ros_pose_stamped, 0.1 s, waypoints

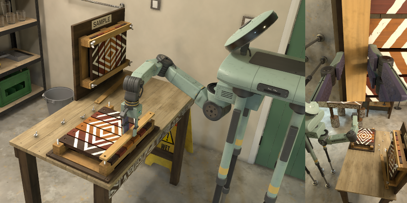R 532 324 113, 0 0 -100, 100 0 0, 35. Base. Camera -100 1442 1006, 37 -79 -49, -88 -46 7
pose: {position: {x: 0.5325, y: 0.3239, z: 0.1131}, orientation: {x: 0.706, y: 0.708, z: 0.002, w: 0.000}}
gripper: {position: 0.0351}
base: {forward: 0.0000, left: 0.0000, turn_left: 0.000}

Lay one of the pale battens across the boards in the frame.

pose: {position: {x: 0.5323, y: 0.3240, z: 0.0987}, orientation: {x: 0.711, y: 0.703, z: 0.001, w: 0.002}}
gripper: {position: 0.0205}
base: {forward: 0.0002, left: 0.0001, turn_left: 0.000}
